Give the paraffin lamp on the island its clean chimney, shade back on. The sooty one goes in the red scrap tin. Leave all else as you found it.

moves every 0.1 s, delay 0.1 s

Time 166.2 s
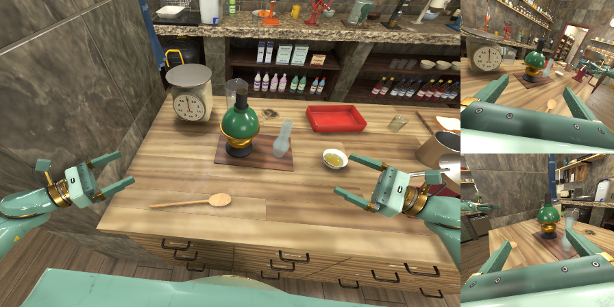C550 R577605326421507561560485579110e607599221 L429607333580508560560491421110e381588230 E505550

hold
B499497506
B496491520
B494483536
B492475550
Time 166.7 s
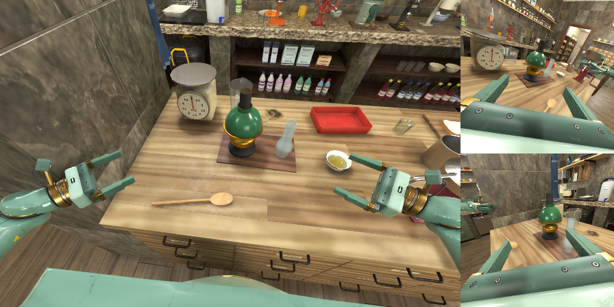C550 R577605325421507561560485579110e608599220 L429607333580508560560491420110e381588230 E505550

B490471558
B490472558
B491475552
B493480541
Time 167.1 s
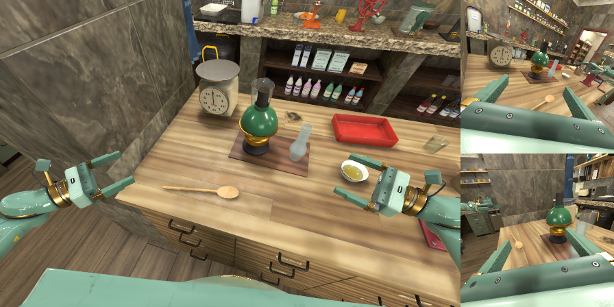C550 R577605326421507561560485579110e607599221 L428607333580508560560492421110e380588230 E505550

B496489523
hold
hold
hold
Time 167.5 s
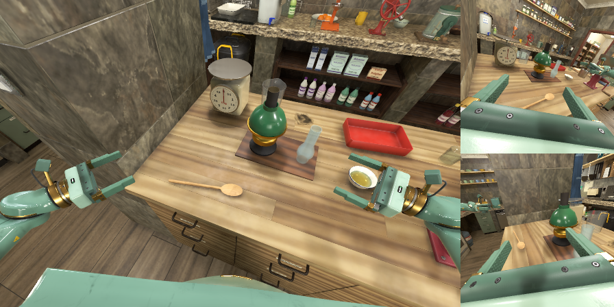C550 R577605325421507561560485579110e608599221 L429607333580508560560491421110e381588230 E505550

hold
hold
L507499504500500501474
L514498509499500502500
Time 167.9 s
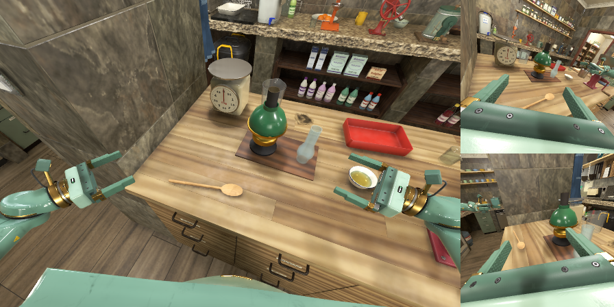C550 R577605326421507561560485579110e607599221 L430607334580508560560492421099e380588231 E505550

L524496514498499503500
L533495519497499504500
L540494522497499504500
L543494524497499505500
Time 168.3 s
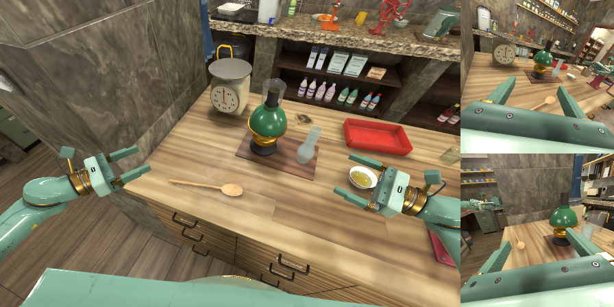C550 R577605326421507561560485579110e607599221 L444605342579515560561492421084e378587241 E505550

L544493525496499506500
L542493525496499506500e489475557
L536494521497499505500e496479550
L530495516498500504500e503487540
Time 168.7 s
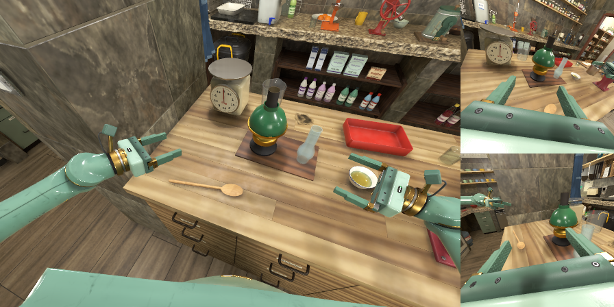C550 R577605325421507561560485579110e607599221 L462603352576524560563494423084e375579263 E505550

R500499499 L528495515498500503500e513505528
L533494519497499504500e528526523
L539494523497499505500e539532527
L543493525497499506500e542525533
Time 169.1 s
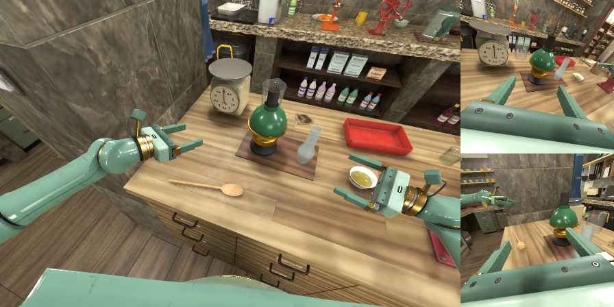C550 R577605326421507561560485579110e608599221 L477600360575530560564495423084e387587276 E505550

L544494525496499506500e543515536
L543493525496498506500e543508537
L543493524497499506500
L544494524497499506500
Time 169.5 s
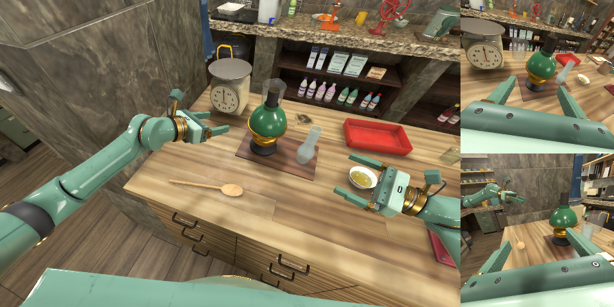C550 R577605326421507561560485579110e607599221 L497598371571539559565497424084e406591291 E505550

L544493525497499505500
L544493524497499505500
L543494523496499506500
L540494521497499506500
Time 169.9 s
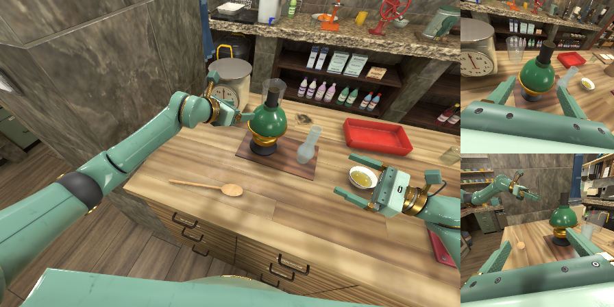C550 R577605325421507561560485579110e607599221 L516595382566548558566499425084e426586305 E505550

L535494519497499505500
L526496514
L517498509499500502500
L508498504
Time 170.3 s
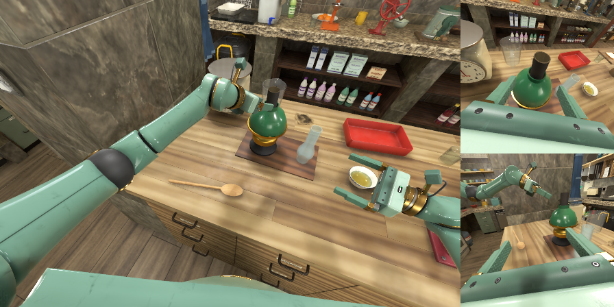C550 R577605325421507561560485579110e607599221 L528593389563552557567500426084e440579311 E505550

L502499501
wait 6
L499499499
hold
hold
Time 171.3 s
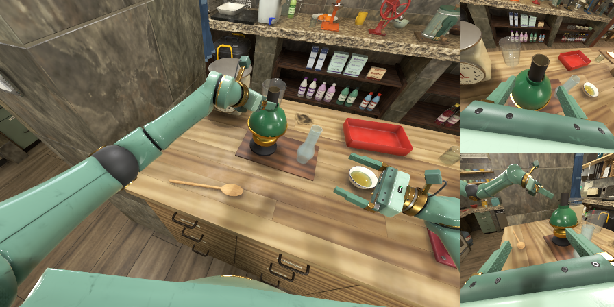C550 R577605325421507561560485579110e607599221 L529593389563553557567500426084e440578311 E505550

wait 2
L500499500
Re501503500 Le500501502
Re502505499 Le500503503
R500499500e503506499 Le499505503
R500498500e503507499 L500498500e499505504
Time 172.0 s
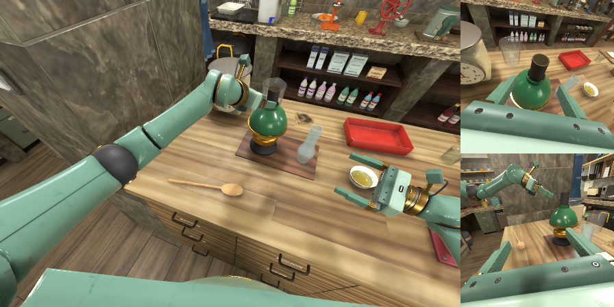C550 R577603325421507561560486579110e608599220 L529591389563553557567500426084e440578312 E505550

Re503509499 Le499507505
Re504510500 L500499499e499508505
Re504511500 Le499508506
Re505513500 Le499509507
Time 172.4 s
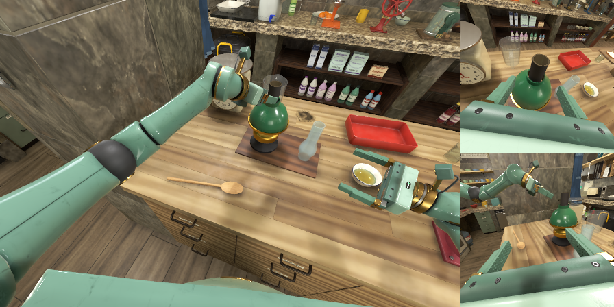C550 R577598324421507561560485579110e610597219 L529586388563553557567500426084e440576313 E505550

Re505514500 Le499510507
Re505514501 Le499510508
Re506514501 Le499509508
R500499499e506515501 Le499510508
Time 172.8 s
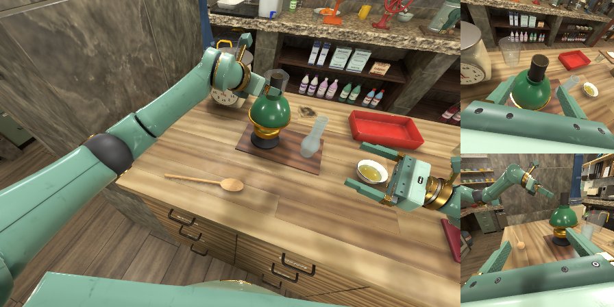C550 R577589323421507561560486579110e612595218 L528577387563553557567500426084e439572315 E505550

Re506515502 L500498499e499510508
Re506515503 Le500510508
Re506515503 Le500509508
Re505515503 Le500509508
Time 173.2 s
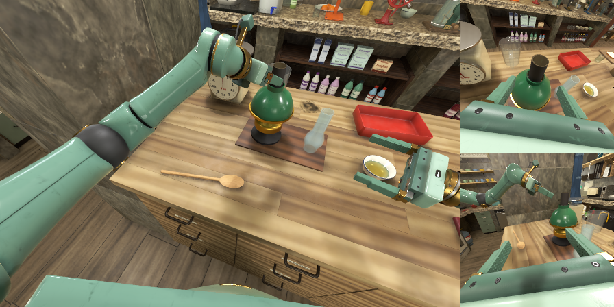C550 R577580321421507561560486579110e615593217 L528568384563553557567500426084e438567317 E505550

Re505515504 Le500509508
Re506514504 Le500509508
Re506514504 L500500499e500509508
Re506514505 Le500508508
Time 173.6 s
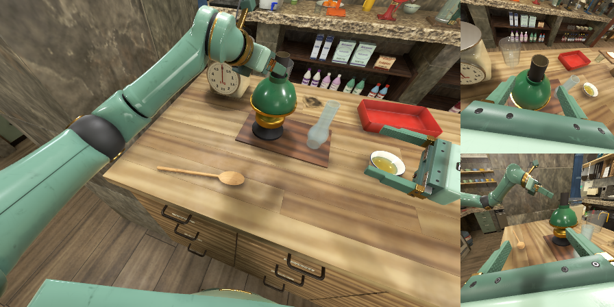C550 R576571318421507561560485579110e617590216 L528559382563553557567500426084e438563318 E505550

Re506514505 Le501508508
R500500500e506514505 Le501508508
R500500500e506514506 L500500499e501508508
Re506514506 Le501508508
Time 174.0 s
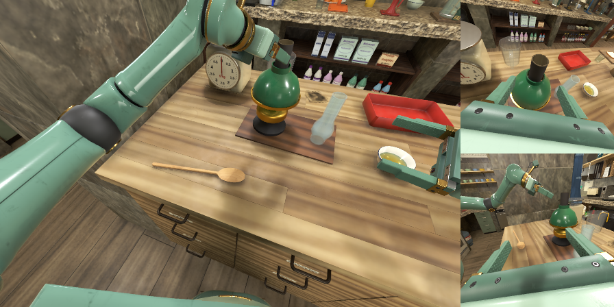C550 R576562315421507561560486579110e619587215 L528550379563553557567500426084e438557319 E505550

Re505513506 Le501507508
R500500500e504511505 Le501506506
Re503508504 L500500499e501505505
Re502506503 Le501504504
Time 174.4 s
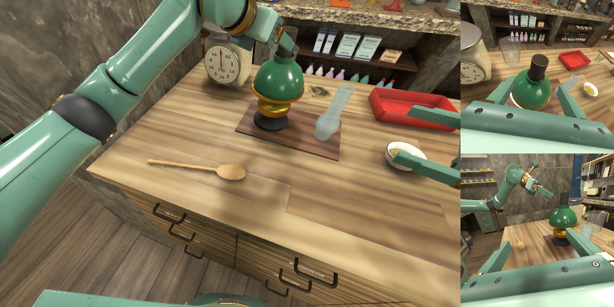C550 R576555313421507561560485579110e621584215 L527543376563553557567500426084e438553319 E505550

hold
Re501504502 L500500500e501502502
Le501502502
hold
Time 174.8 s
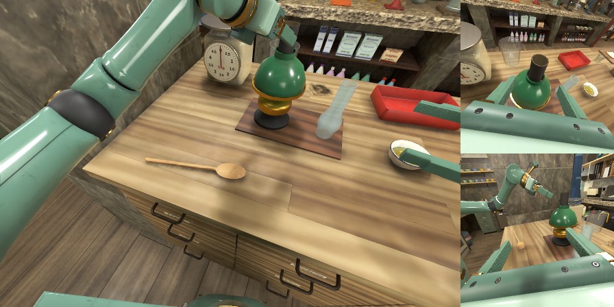C550 R576552312421507561560485579110e622583215 L527540375563553557567500426084e438551319 E505550

hold
hold
hold
hold
